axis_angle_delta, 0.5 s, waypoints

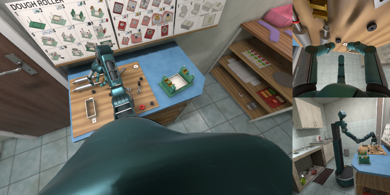R 588 136 85, -23 50 -83, -96 3 29, 39, tips 0 -28 153, 24 14 152, -24 14 152. Base. Camera 91 -22 652, 45 -16 -88, -34 -94 0

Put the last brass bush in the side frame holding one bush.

position: 6.3 -3.9 -0.9; rotation: -0.14 -0.09 -0.99 12.0; gripper: 3.9; thumb: 0.0 0.0 0.0; index: 0.0 0.0 0.0; middle: 0.0 0.0 0.0
base: 0.0 0.0 0.0
